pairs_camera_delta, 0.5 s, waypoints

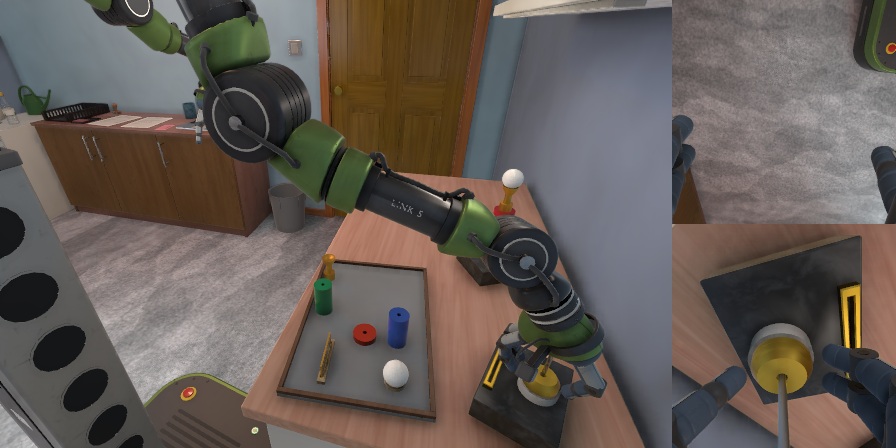R 305 222 503, 20 74 64, -68 -36 63, 56, tips 0 -37 145, 12 36 147, -12 36 147. L -420 -313 1176, 2 87 50, -44 46 -77, 126, tips 0 75 145, 12 -74 147, -12 -74 147. Base. Camera 535, -2 -86 -50

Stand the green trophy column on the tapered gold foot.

R: position x=-100 y=-46 z=+13 rotation rx=-2.2 ry=+9.9 rz=+9.2 grip=-14 thumb thumb_x=+0 thumb_y=+7 thumb_z=+0 index index_x=+0 index_y=-5 index_z=+0 middle middle_x=+0 middle_y=-5 middle_z=+0 | L: position x=+0 y=+0 z=+0 rotation rx=+0.0 ry=+0.0 rz=-0.1 | base forward=+0 left=+0 turn_left=+0.0
